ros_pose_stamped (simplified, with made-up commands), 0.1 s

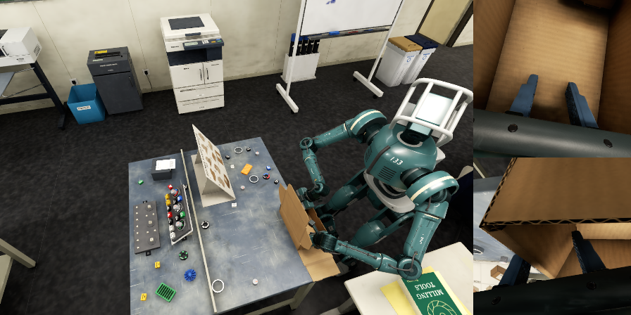R 474 -73 805, 56 -20 -80, 0 97 -24, 54. L 457 99 778, 0 -57 -82, -100 0 0, 40. Base. Camera 985 564 2009, -20 -65 -73, -96 28 1
right_pose: {position: {x: 0.4738, y: -0.0728, z: 0.8047}, orientation: {x: -0.035, y: 0.948, z: -0.115, w: 0.293}}
right_gripper: {position: 0.0539}
left_pose: {position: {x: 0.4566, y: 0.0986, z: 0.7782}, orientation: {x: 0.675, y: -0.675, z: 0.210, w: 0.211}}
left_gripper: {position: 0.0397}
base: {forward: 0.0000, left: 0.0000, turn_left: 0.000}

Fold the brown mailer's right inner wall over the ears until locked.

right_pose: {position: {x: 0.4764, y: -0.0785, z: 0.8007}, orientation: {x: -0.035, y: 0.947, z: -0.118, w: 0.296}}
right_gripper: {position: 0.0139}
left_pose: {position: {x: 0.4545, y: 0.0993, z: 0.7633}, orientation: {x: 0.677, y: -0.675, z: 0.203, w: 0.210}}
left_gripper: {position: 0.0396}
base: {forward: -0.0001, left: -0.0001, turn_left: 0.000}
